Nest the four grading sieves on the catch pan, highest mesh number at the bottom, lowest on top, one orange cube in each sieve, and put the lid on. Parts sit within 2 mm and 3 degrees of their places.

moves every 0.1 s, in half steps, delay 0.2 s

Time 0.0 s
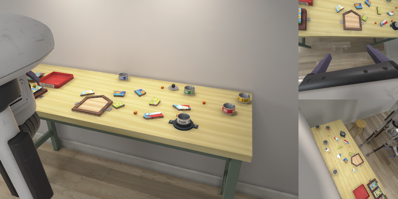C530 R379605471537582543593468481110e327619387

hold
B504500500
B513500500
B527500500
B540500500
B551500500
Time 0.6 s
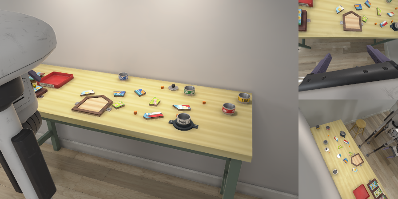C530 R380605474537582544593468481110e327619389

B558500501
B562500501
B563500500
B561500500
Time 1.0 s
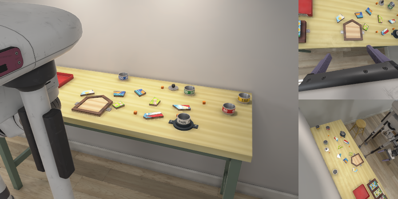C530 R387605496537582544593468482110e334619408

B556500500
B548500500
B538500500
B526500501
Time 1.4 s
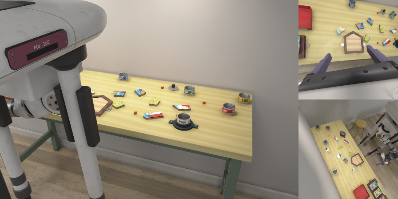C530 R397605522537582543593468482110e345618437

B512500500
hold
hold
hold
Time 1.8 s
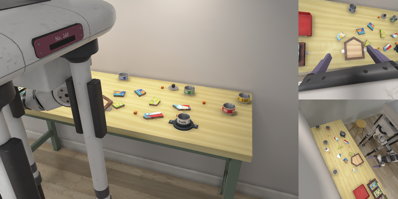C530 R400605529537582543593468482110e348618444

hold
hold
hold
R510506513498500504468
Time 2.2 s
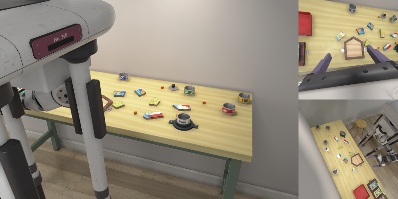C530 R399605528537582543593468482110e348619444

R520514530496498509500
R532524548494498513500
R539528560495498517500e500464565
R547534572494498519500e507456581
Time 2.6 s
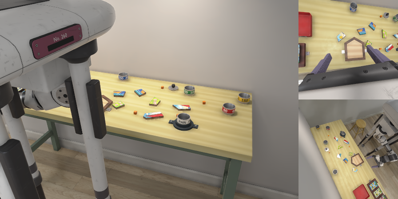C530 R403608534532585542595473483096e348615451

R551536579493496521500e514454593
R554538582494496519500e524458597
R553538584495498517500e533462597
R553536584495498517500
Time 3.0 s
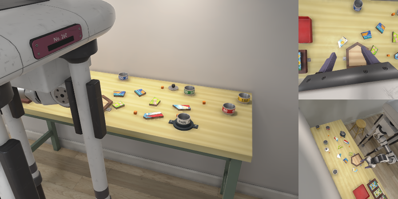C530 R413615549519591538598485486078e349608465

R556536583496498515500
R558536584496498514500
R557536585498498510500
R557536585499498506500e561486576
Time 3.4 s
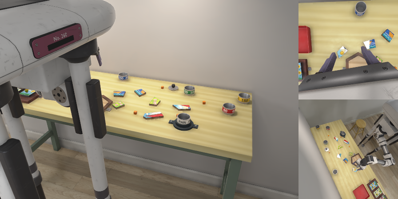C530 R425623567508594534599496488078e358601486

R557536585500500504500
R559536586502500501500
R559538586
R558544584503500497500
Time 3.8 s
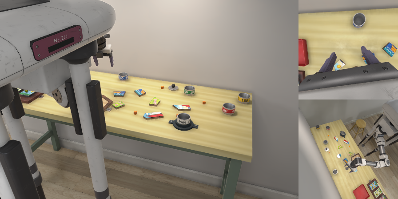C530 R439631587503594533599501488078e375599506

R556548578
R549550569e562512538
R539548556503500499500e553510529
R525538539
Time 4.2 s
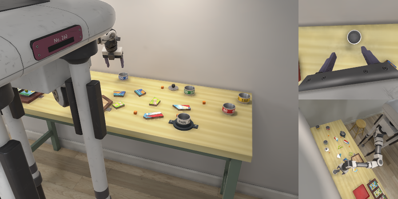C530 R451641604504594533599500488078e390602517

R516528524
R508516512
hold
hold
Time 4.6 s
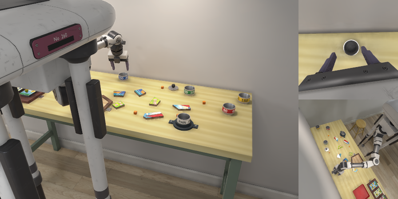C530 R454648610504594534599500488078e396604519

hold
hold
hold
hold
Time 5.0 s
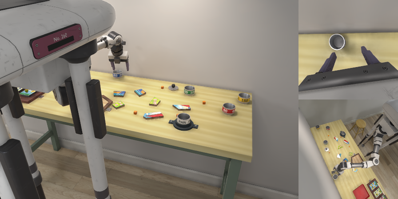C530 R454648610504594534599500488078e396604519

R489500506503498499500
R477500514
R468500519504496500500
R465500522506494501500
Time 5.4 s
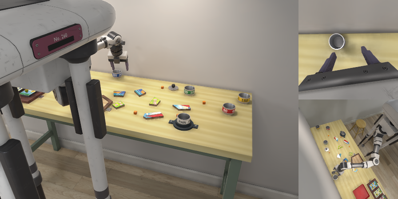C530 R453648610504593535599500489078e395604519

R468500519504494500500
R477498514504496500500
R489498506
R497500503
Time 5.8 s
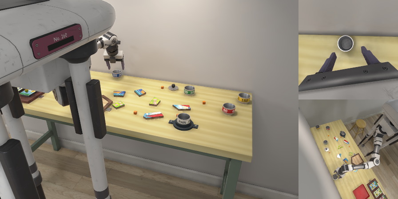C530 R446648615503592539600500493078e393605518

hold
hold
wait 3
R501504513
R501510529
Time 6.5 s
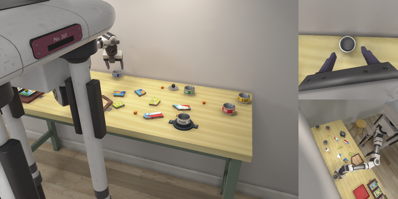C530 R445648615502592539600500493078e393605518

R500518535
R501524533
R501530522
R501534509
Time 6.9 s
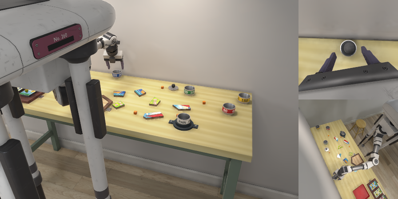C530 R445650620502592539600500493078e397605520

R499534502e499510497
R500534500
R500530500
R500526500
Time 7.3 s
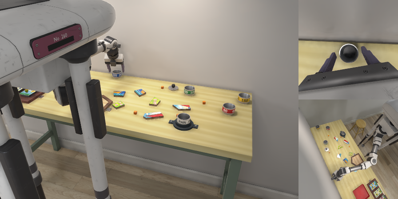C530 R445657623502592539600500493078e400608521

R500516500
hold
hold
hold
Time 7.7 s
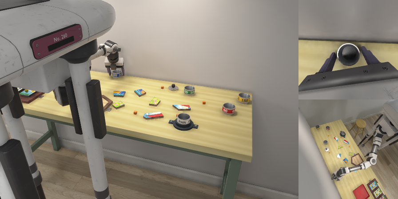C530 R445662623502592539600500493078e400610520

hold
hold
hold
R500500500500500500470
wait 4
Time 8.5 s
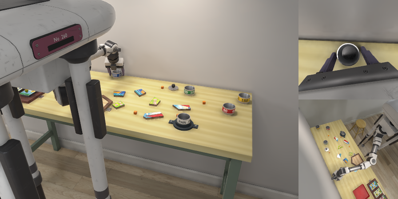C530 R445662623502592539600500493061e400610520

hold
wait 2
R500482500
R500460500
R502436496
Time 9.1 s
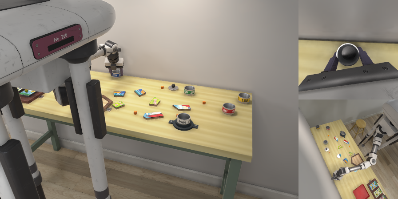C530 R445662623502592539600500493058e400609520

R506424487498502499500
R520422463497506501500
R536432437497512501500e471466492
R545450419497516503500
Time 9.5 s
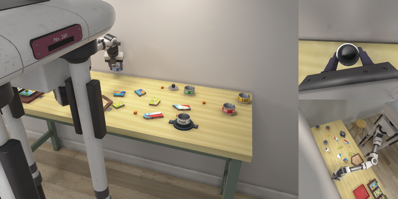C530 R446650622503592539600500493058e399605521

R552468409495518502500
R554482404493518501500
R555490402493518501500
R557494403493518501500e484498491
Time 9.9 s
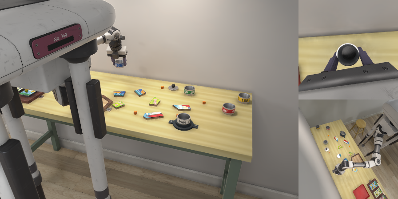C530 R457638603506593537598501481058e391600517

R557496403496518500500
R555498402496520500500
R556498400496520500500
R558500401496518500500
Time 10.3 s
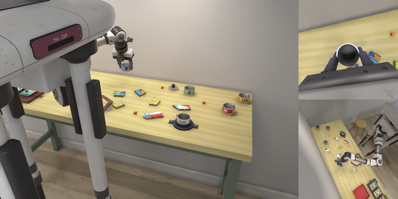C530 R469636583510594533595501468058e388601516

R557500403496518500500
R557500403496520498500e510500507
R557500403498520499500
R554500404498520499500
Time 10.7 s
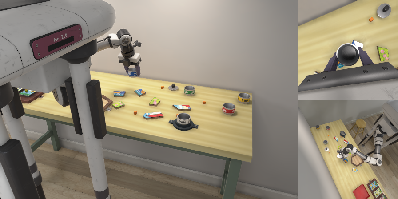C530 R481636562514595529589501455058e390602516

R554500404498518499500
R556502404499518497500
R556502404501520498500
R554502404501520498500
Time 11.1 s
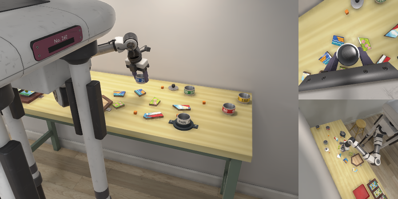C530 R491636544518595526583500444058e393602519

R554502404501518498500e550496521
R555504406502518496500e557496520
R555504406502518496500e567494520
R554506405502518496500
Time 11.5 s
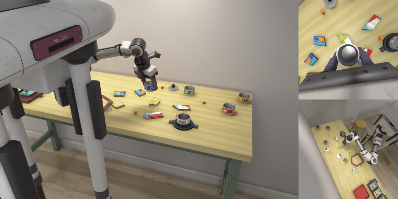C530 R504636523523594525574500433058e403602523

R554506405502518496500
R554508405503516497500
R552512409503516497500
R547516420501514498500
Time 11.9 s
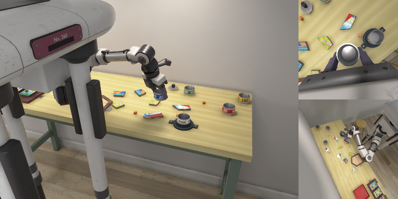C530 R517637500529593523563499423058e424601528

R540518432501510498500
R528518451
R518516468
R509508484
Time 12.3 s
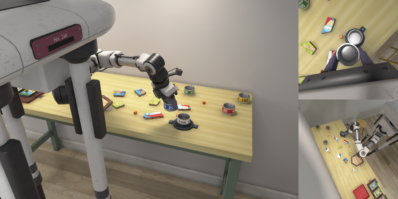C530 R526640485532592522557500418058e438601528

R502502494
R500500500500502500500
hold
hold
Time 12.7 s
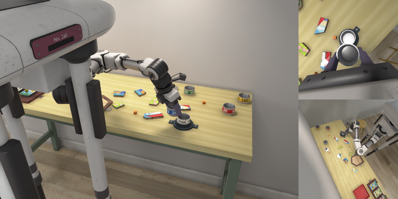C530 R529643481532592522556500417058e443602528

hold
hold
R512502507
R527506514
R538512518
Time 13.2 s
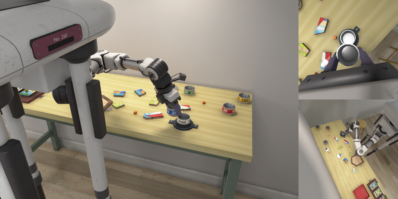C530 R529643481532592522556500417058e443602528

R543514523
R541516522
R533516519501500498500
R519520511
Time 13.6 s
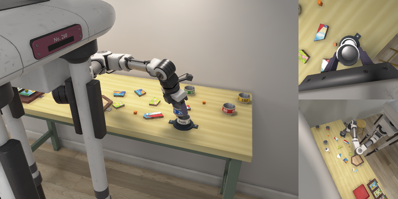C530 R538646486532592522556500417058e448603527

R507522503
R502518501
R502514501
R500512500
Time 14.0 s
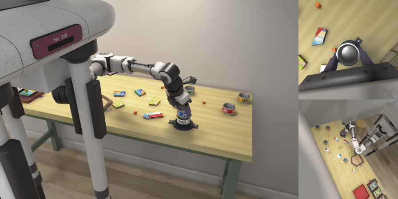C530 R541650487533592522556500417058e448605527

R500510500
hold
R500504500
hold
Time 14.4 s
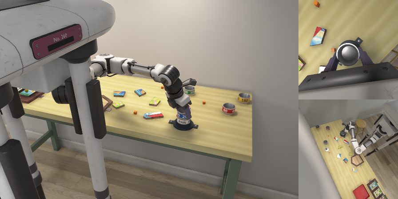C530 R541652487533592522556500417058e448606527

hold
R498514499
R498524499
R498530499
R500534500
R498536499
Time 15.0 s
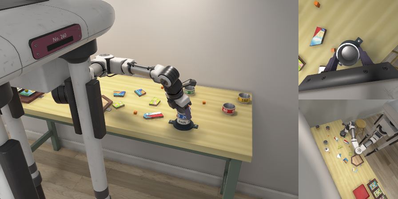C530 R541652487533591523556501417058e448607527

hold
hold
R498520499
R498508499e500494500
R500504500
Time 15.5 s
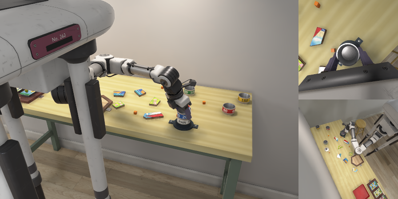C530 R541652487534591524556501417058e448607527

hold
hold
R500500500500500500500
hold
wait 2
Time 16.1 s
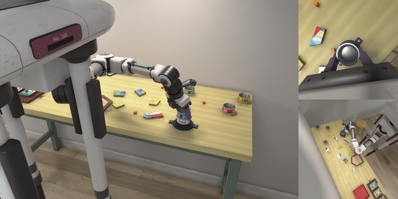C530 R541652487533592523556500417058e448606527

R500500500500500500513
hold
hold
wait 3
R500496500
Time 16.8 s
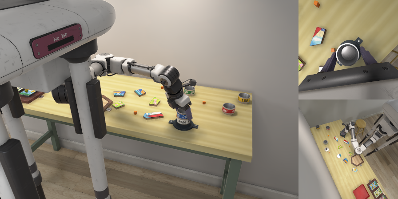C530 R541652487533592523556500417071e448606527

R498486499499500502500
R498472499
R500458500
R500448504
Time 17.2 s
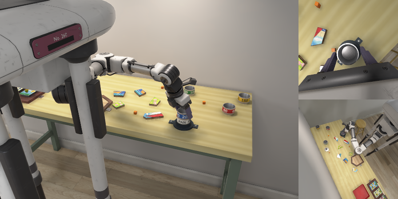C530 R541649487533592522556500417071e449604527

R497448512
R497456518
R497470518
R499482513
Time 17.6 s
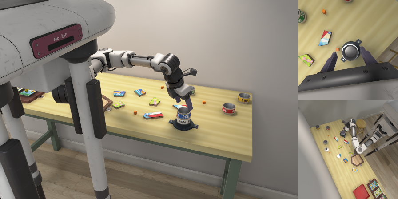C530 R540638489533592522556500417071e448599528

R499492506
hold
hold
R499500502497494501460
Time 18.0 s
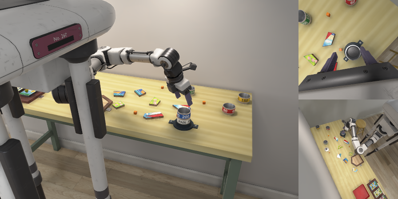C530 R540636491533592522556500417071e447598528

R498500504496488500460
R498500504493482501460
R498500506492476503500
R499498508490472502500
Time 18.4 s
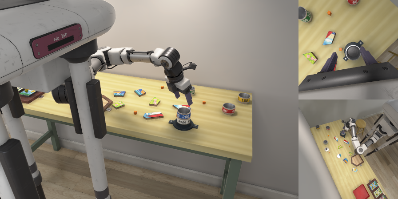C530 R540636491530593522562498422071e448598528

R497498507490468502471
R497500507490466502500
R497500507492466503500e512494498
R496500509492466503500e506476501
